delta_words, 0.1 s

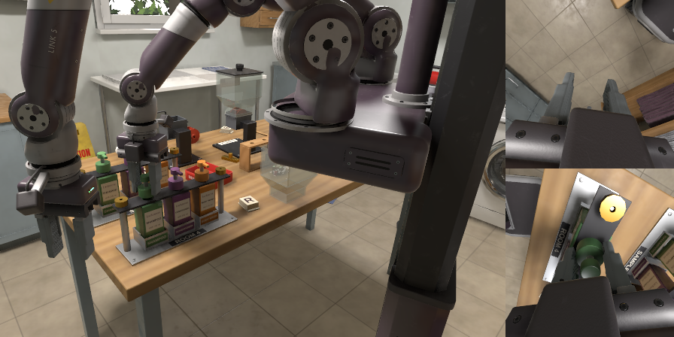R -227 371 726, 0 100 0, -97 0 23, 35. L -278 356 475, -1 100 0, 100 1 -6, 41. Base. Camera 521, 1 40 92, 100 -3 0

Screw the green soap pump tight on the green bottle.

R left 1 down 1 near 1 cw 30 tipright 1 close 6 L right 0 B500500500
